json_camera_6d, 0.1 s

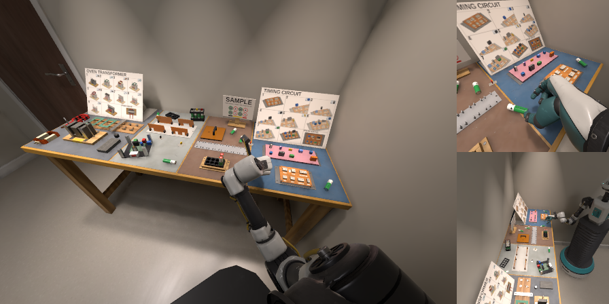R 121 52 696, -21 15 96, 96 -17 24, 19, tips 15 23 124, 15 70 125, 7 44 74, -10 40 66, -21 39 60. Base. Head -30 38. Camera 567, 4 -74 -67
{"arm": {"position": [0.121, 0.052, 0.696], "rotation": [-0.197, -0.974, 0.112, 0.957, -0.166, 0.239], "gripper": 0.019, "thumb": [0.015, 0.023, 0.124], "index": [0.015, 0.070, 0.125], "middle": [0.007, 0.044, 0.074], "ring": [-0.010, 0.040, 0.066], "little": [-0.021, 0.039, 0.060]}, "base": [0.000, 0.000, 0.000], "head": [-0.523, 0.664]}

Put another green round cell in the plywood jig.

{"arm": {"position": [0.118, 0.057, 0.710], "rotation": [-0.197, -0.974, 0.113, 0.957, -0.166, 0.238], "gripper": 0.018, "thumb": [0.015, 0.023, 0.124], "index": [0.015, 0.070, 0.125], "middle": [0.006, 0.043, 0.074], "ring": [-0.010, 0.041, 0.065], "little": [-0.021, 0.039, 0.060]}, "base": [0.000, 0.000, 0.000], "head": [-0.522, 0.664]}
